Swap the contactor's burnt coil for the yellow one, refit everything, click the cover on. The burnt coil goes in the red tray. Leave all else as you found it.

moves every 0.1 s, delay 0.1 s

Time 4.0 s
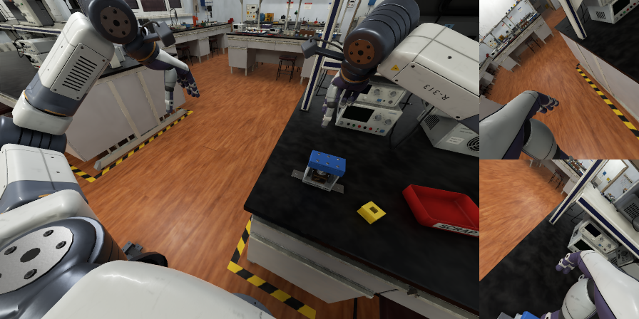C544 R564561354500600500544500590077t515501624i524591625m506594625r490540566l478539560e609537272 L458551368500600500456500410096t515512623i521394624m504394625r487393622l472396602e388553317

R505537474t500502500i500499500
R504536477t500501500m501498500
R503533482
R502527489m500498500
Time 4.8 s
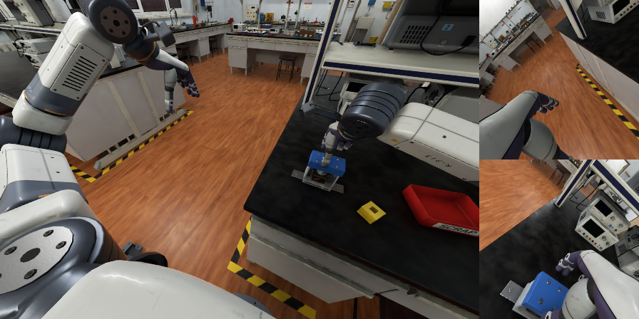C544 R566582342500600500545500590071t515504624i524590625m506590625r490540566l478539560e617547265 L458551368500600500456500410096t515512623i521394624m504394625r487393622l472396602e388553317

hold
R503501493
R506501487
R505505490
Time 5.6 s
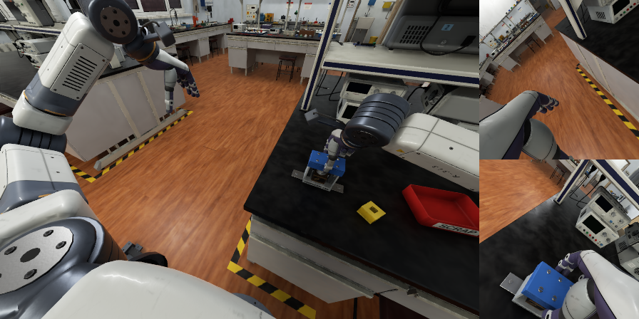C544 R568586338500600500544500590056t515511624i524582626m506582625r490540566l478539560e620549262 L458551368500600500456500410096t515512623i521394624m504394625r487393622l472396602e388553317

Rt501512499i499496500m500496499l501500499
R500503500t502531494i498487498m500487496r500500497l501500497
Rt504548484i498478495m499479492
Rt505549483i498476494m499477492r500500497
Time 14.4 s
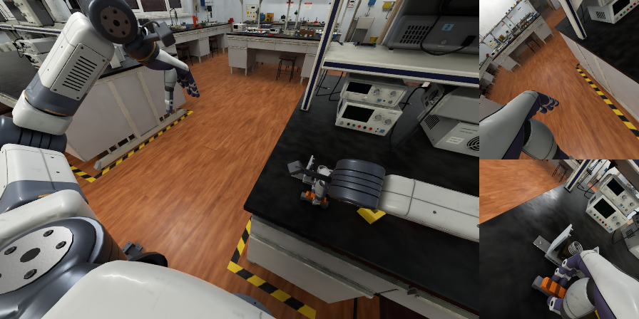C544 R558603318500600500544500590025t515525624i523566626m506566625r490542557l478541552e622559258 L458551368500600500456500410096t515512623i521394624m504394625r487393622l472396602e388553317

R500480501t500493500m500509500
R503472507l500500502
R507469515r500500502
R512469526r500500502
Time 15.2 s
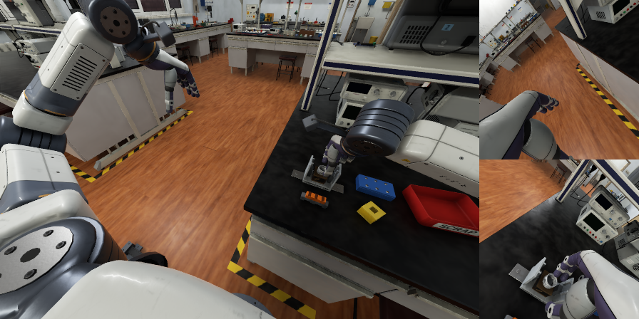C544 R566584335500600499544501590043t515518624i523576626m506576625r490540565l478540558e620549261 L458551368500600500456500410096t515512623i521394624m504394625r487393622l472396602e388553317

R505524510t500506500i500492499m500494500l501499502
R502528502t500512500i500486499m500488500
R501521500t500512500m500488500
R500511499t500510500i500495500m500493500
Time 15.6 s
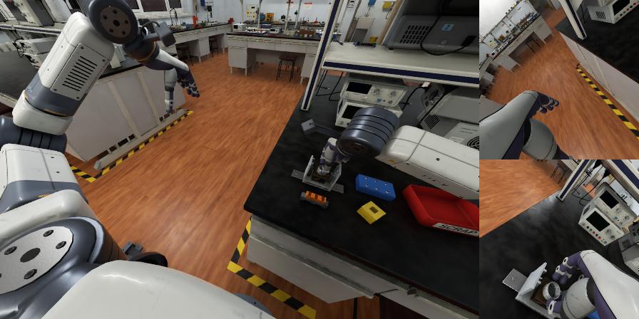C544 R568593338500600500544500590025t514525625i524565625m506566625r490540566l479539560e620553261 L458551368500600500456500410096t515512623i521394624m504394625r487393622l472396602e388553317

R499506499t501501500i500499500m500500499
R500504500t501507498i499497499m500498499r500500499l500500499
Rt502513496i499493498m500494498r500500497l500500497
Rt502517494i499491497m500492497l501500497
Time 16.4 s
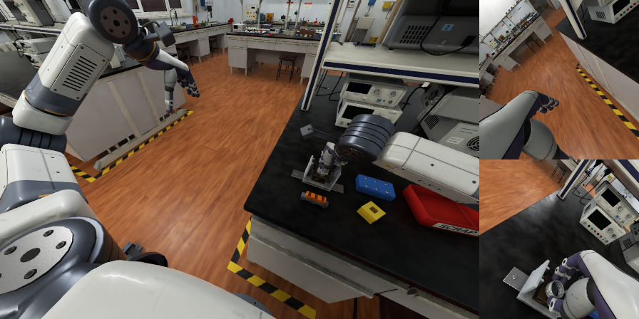C544 R568594338500600500545500590023t515527624i524564625m507565625r490540562l479540556e620554261 L458551368500600500456500410096t515512623i521394624m504394625r487393622l472396602e388553317

R500483500i498491498r500500497l500500498
R500476500
R500472500t503517496r500501497l500501498
R501471500
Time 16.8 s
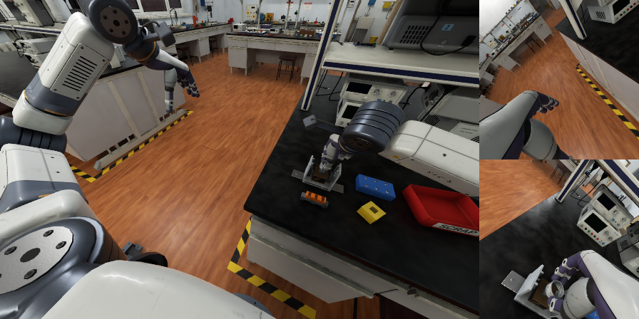C544 R567587338500600500544500590023t514527624i524564625m507565625r490540559l479540553e620551262 L458551368500600500456500410096t515512623i521394624m504394625r487393622l472396602e388553317

R504472501
R509476503r499501499l500501499
R520489507
R530503510
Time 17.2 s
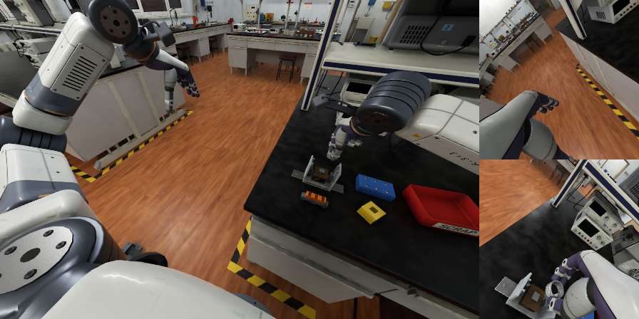C544 R570576339500600500544500590023t515527624i524565626m507565625r490541557l478541552e620545261 L458551368500600500456500410096t515512623i521394624m504394625r487393622l472396602e388553317

R537516513r500502499
R540524514
R538530513
R533532511
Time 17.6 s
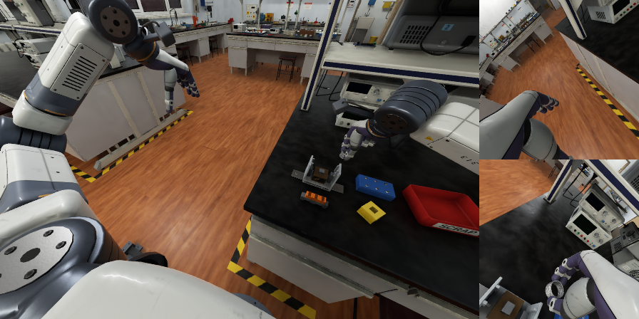C544 R587585345500600500544500590023t515527624i524565626m507565625r490543556l478542551e624550255 L458551368500600500456500410096t515512623i521394624m504394625r487393622l472396602e388553317

R523533508
R514534504
R506535502
R502532501
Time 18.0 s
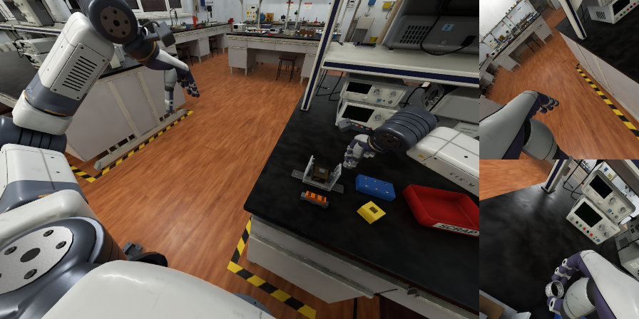C544 R594599347500600500544500590023t515527624i524565626m507565625r490543556l478542551e626557252 L458551368500600500456500410096t515512623i521394624m504394625r487393622l472396602e388553317

R500525500
R500516500
R500508500
hold
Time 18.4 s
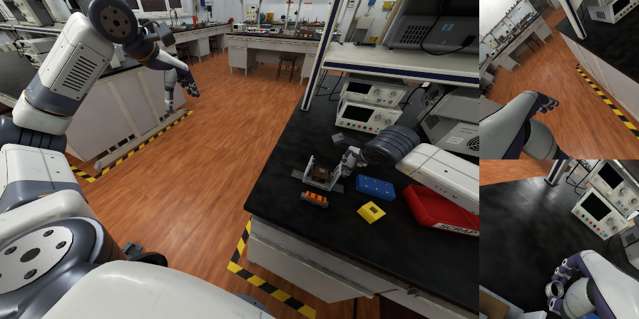C544 R595607347500600500544500590023t515527624i524564626m507565625r490543556l478542551e626561252 L458551368500600500456500410096t515512623i521394624m504394625r487393622l472396602e388553317

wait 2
Rt501509498i499495499m500496499
R500502500t500501500i500500501m500499500
Rt500498500i500502500m500502500
Rt500496500i500504500m500504500
R500500500t500492500i500510499m500509500r500499502l500499502
R500497500t500499500i500503500m500502500l500499504
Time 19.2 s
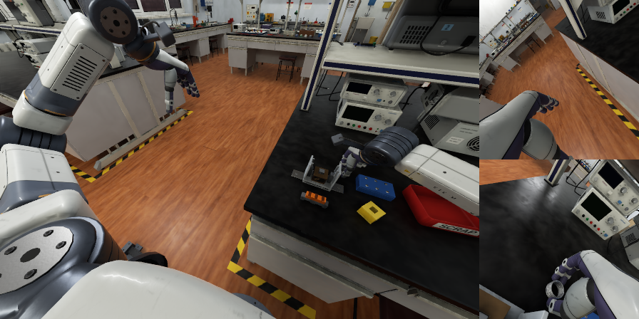C544 R595607347500600500544500590030t515523624i524568626m507568625r490543556l478541551e626561252 L458551368500600500456500410096t515512623i521394624m504394625r487393622l472396602e388553317

R499486500t500490500i500512500m500511500r500498506l500499503
R499475500t500491500i500511500m500511500r500499504l501498503
R498466500l501498503
R495463498r500500502l501499503
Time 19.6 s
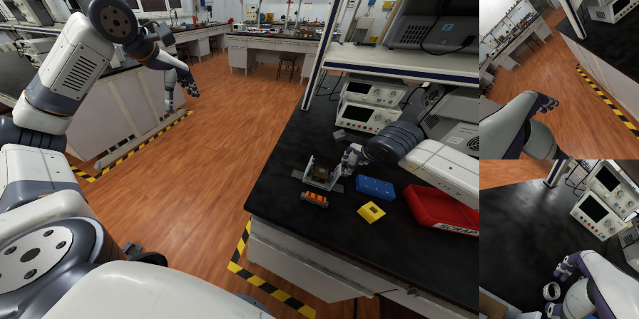C544 R594600347500600500545500590052t515513625i524581626m507580625r490541561l478539556e626557253 L458551368500600500456500410096t515512623i521394624m504394625r487393622l472396602e388553317

R487462496499500498500i500501500r500500502
R477464493498500495500r500500502l500500502
R464468490496500493500r500500502e485482522
R456472487495500491500r500500502e479481528
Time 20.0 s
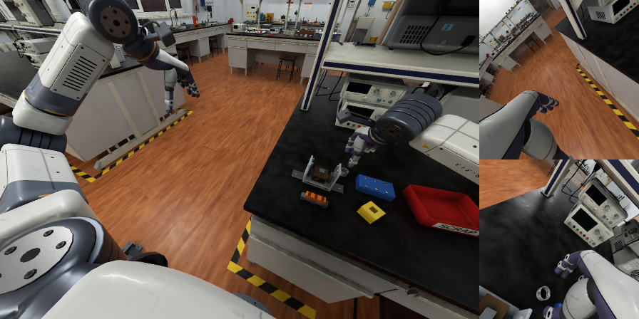C544 R588585345504600498545499589057t515511625i524583626m507583625r490541564l479539558e622549258 L458551368500600500456500410096t515512623i521394624m504394625r487393622l472396602e388553317

R452482486494500490500e475481530
R456493487495500490500r500499501
R471513492497500494500r500499501
R486529496
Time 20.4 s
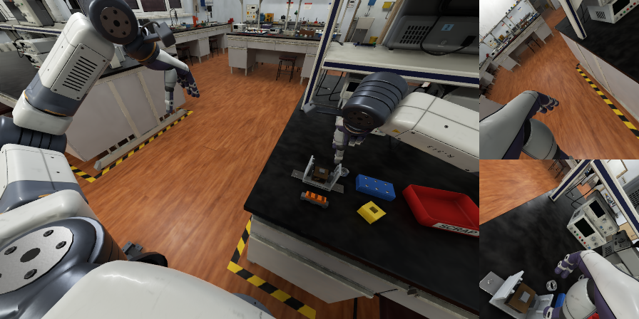C544 R570579339518598492545500590057t515511625i524583626m507583625r490540565l478539559e614544268 L458551368500600500456500410096t515512623i521394624m504394625r487393622l472396602e388553317

R497539498499500500500
R499540499t500506500i500495500m499494500
R500532500t500512500i500489500m499488500
R499523501i500489500m500488500
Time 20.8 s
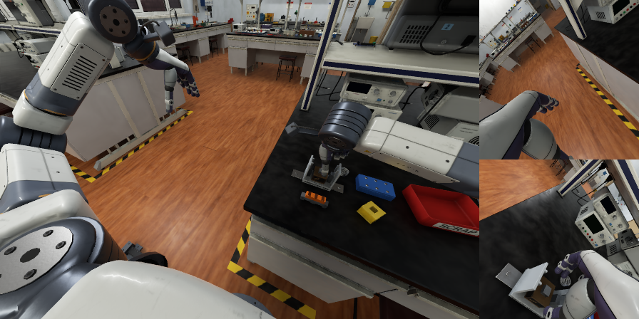C544 R568594338519598491545500590052t515513625i524581626m506580625r490540566l478539559e614551269 L458551368500600500456500410096t515512623i521394624m504394625r487393622l472396602e388553317

R500514500t500503500i500496500m500497500
R500507500t501507499i500498499m500499499r500500499
Rt502509498m500498499r500501498l501501498
Rt502512498i499495499m500494499r500500497
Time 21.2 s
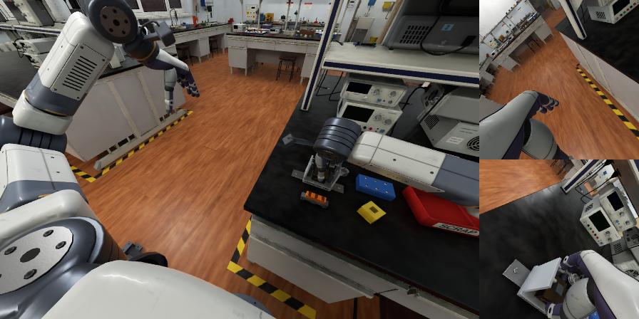C544 R568599338519598491545500590041t514518625i524574626m506574625r490540566l478539559e614553269 L458551368500600500456500410096t515512623i521394624m504394625r487393622l472396602e388553317

Rt502512498i499494499m500494499r500500497l501501498
Rt502513498m500493498r500500497l500500498
Rt502514498i500494499l500500498
R501497501t502515497i500493499m500493498r500501498
R500492501t502517497r500501498l500501498
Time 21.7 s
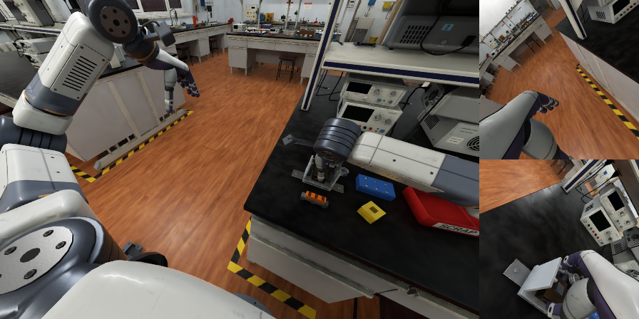C544 R568599338519598491544500590039t515519624i524574625m506573625r490540561l479540555e614553269 L458551368500600500456500410096t515512623i521394624m504394625r487393622l472396602e388553317

R500482500
R500474500t501519496i499492499m499492498r499501498
R500469500t501520496m499491498l500501499
R501470500t502521495i499491498m499490497r500501498
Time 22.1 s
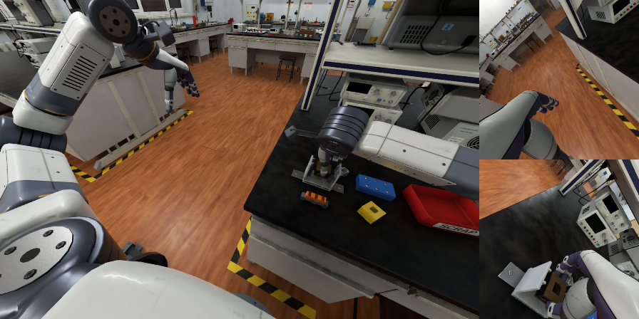C544 R568590338518598491545500590039t515519624i524573625m506573625r490542559l478541554e614548269 L458551368500600500456500410096t515512623i521394624m504394625r487393622l472396602e388553317

R503471499
R508474497t502523495i499489498m500489497l500500499
R517481493500499500500t502524494m500488497r500501499
R527489489500498500500t502525493i498488497m500488496l500500499
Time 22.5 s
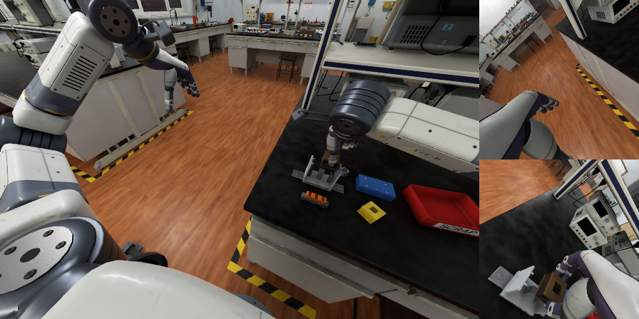C544 R570580337519598491544500590039t515520624i524574625m506573625r490542558l478541553e614543268 L458551368500600500456500410096t515512623i521394624m504394625r487393622l472396602e388553317

R538497484500496500500
R546501481500495500500
R549504479500495500500
R549505479500496500500m499487496r500500499l500501499
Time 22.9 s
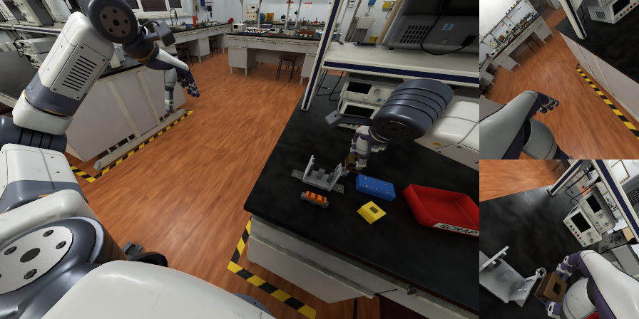C544 R586579331519598492539500592038t515520624i523574625m506573625r490543557l478541552e624543255 L458551368500600500456500410096t515512623i521394624m504394625r487393622l472396602e388553317

R550505478500496500500
R551505478500495500500
R551506478500495500500
R551506479500495500500
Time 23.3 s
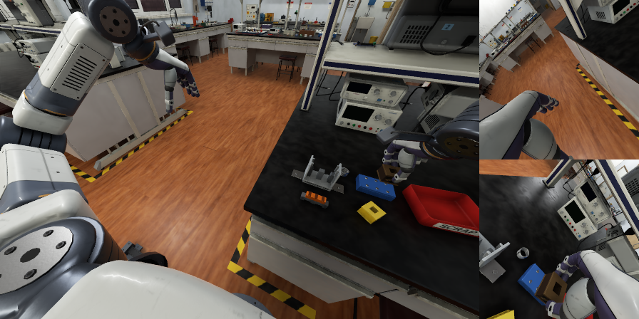C544 R610581320520598493532500595038t515520624i523574625m506573625r490543556l478542551e635548230 L458551368500600500456500410096t515512623i521394624m504394625r487393622l472396602e388553317

R550505479500496500500
R550505479500496500500
R550505479500495500500
R550506479500495500500
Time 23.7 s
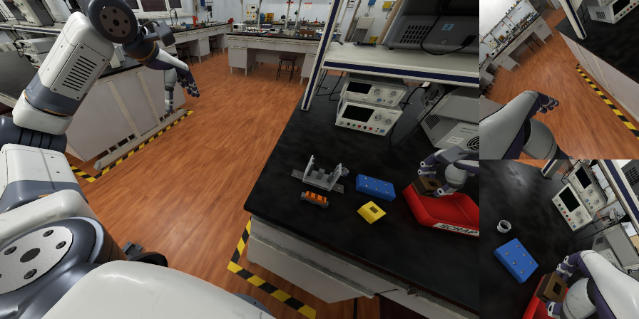C544 R628583313520598494527500596038t515520624i523574625m506573625r490543556l478542551e637550216 L458551368500600500456500410096t515512623i521394624m504394625r487393622l472396602e388553317

R547509480500495500500
R542511483500496500500t501525494
R529514488
R517516492
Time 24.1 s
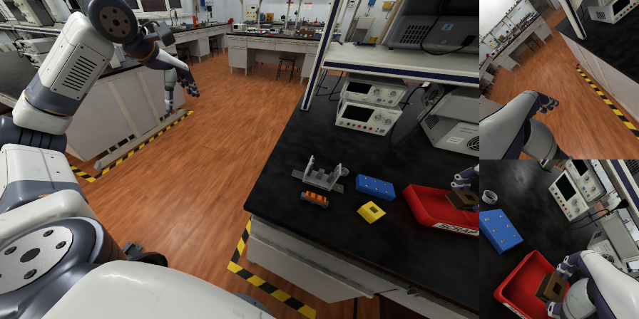C544 R648588305520598496520500598038t515520624i523574625m506573625r490543556l478542551e637553201 L458551368500600500456500410096t515512623i521394624m504394625r487393622l472396602e388553317

R507511497
hold
hold
hold
hold
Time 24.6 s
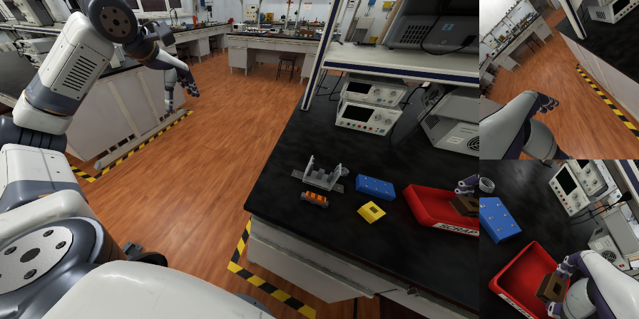C544 R650591304520598496520500598038t515520624i523574625m506573625r490543556l478542551e637553200 L458551368500600500456500410096t515512623i521394624m504394625r487393622l472396602e388553317

R493507502500499500500
R487514504
R485520505
R488521504
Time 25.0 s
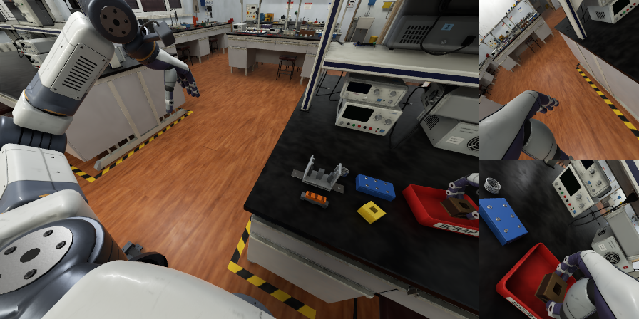C544 R646596305520598496520500598038t515520624i523574625m506573625r490543556l478542551e637555201 L458551368500600500456500410096t515512623i521394624m504394625r487393622l472396602e388553317

R492520502t501525493i500488498
R497515500
R500508500
hold
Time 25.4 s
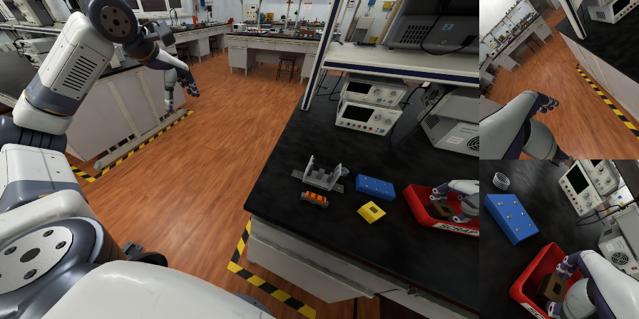C544 R644603306520598496520500598038t514520624i524573625m506573625r490543556l478542551e637556201 L458551368500600500456500410096t515512623i521394624m504394625r487393622l472396602e388553317

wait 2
R500500500t500513497i499494499m500493498
Rt500500501i500499500m500499500
Rt500498500i500502500m500502500
Rt500497500i500505500m500504500
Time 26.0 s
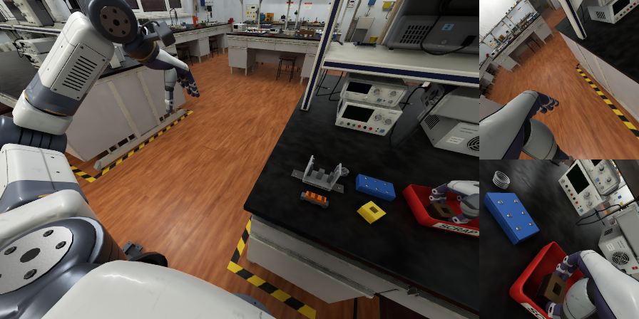C544 R644603306520598496520500598042t514517625i524574625m506574625r490543556l478542551e637556201 L458551368500600500456500410096t515512623i521394624m504394625r487393622l472396602e388553317

R500499500t501492499i500510500m500509500r500499502l500499501
R500497500t501498500i500502500m500503500r500498504l500500502
R500489500t501493500i500504500m500505500r500499504l501498504
R498480499t501495500l502497504
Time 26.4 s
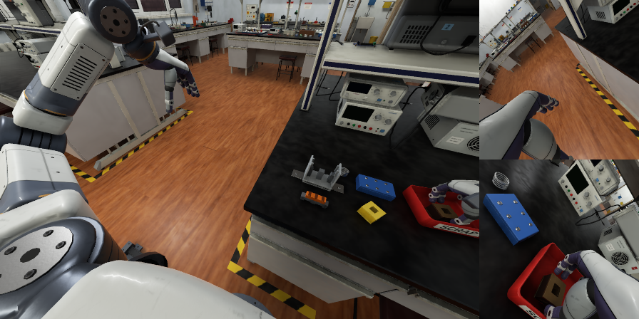C544 R644602306520598496520500598052t514513624i524580625m506580625r490541559l478542553e637556201 L458551368500600500456500410096t515512623i521394624m504394625r487393622l472396602e388553317

R489477500500499500500t500497500r500498504l501498505
R479480500500497500500l500500503
R472487500500492500500t500501500r500498503l500500503
R469493500500486500500r500500502
